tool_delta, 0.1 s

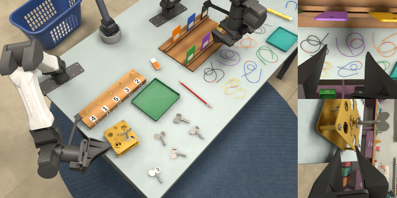R -194 866 351, 94 34 -3, 34 -94 2, 30. L 252 789 782, 2 100 2, 82 -2 58, 75. Camera 898, -5 85 53, 100 5 0

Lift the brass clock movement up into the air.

R508504507499500498500
